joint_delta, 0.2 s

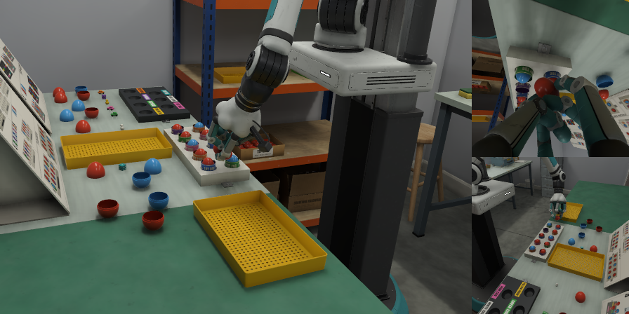R joints -44 39 109 -38 51 107, 474 229 94, 20 -48 -86, 78 -45 43, 20, tips 0 29 98, 21 -6 148, 5 -12 114, -6 -11 115, -21 -5 147. Torso joints 714. Camera 815 1249 527, -32 -86 -39, -94 33 5

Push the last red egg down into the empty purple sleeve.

R500481552441492634502t500499502i484501492m487499487r513498488l517501492
